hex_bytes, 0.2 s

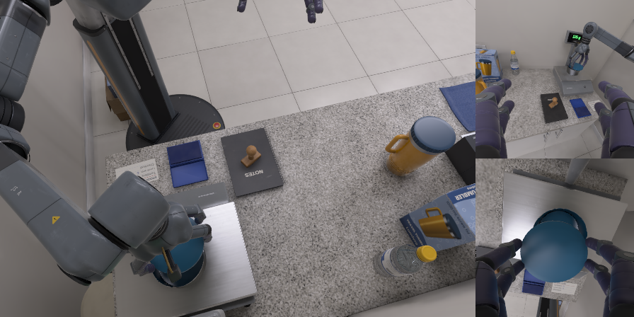R -150 644 117, 0 100 0, -88 0 -48, 112, tips 23 -67 177, 22 64 176, -22 65 176, -22 -68 175. L 89 464 630, -10 38 -92, -99 -16 4, 151, tips 22 88 176, 22 -88 176, -22 -88 176, -22 88 176. Camera 843, -2 90 44, 100 2 0

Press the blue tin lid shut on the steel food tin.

8C386485D8008008005BB800800800800800800800800800800800800800800800800800800000800800800800800800800800800800800800
